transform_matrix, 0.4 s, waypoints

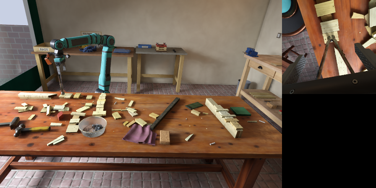R 393 -265 1028, 0 3 -100, 100 1 0, 104. Base. Camera 1882 379 1543, -90 3 -44, 2 100 4
matrix: -0.010 1.000 0.003 0.393 0.999 0.010 0.032 -0.265 0.032 0.003 -0.999 1.028; gripper: 0.104
base: 0.000 0.000 0.000

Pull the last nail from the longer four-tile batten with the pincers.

matrix: -0.005 1.000 0.001 0.392 1.000 0.005 0.031 -0.291 0.031 0.001 -1.000 1.022
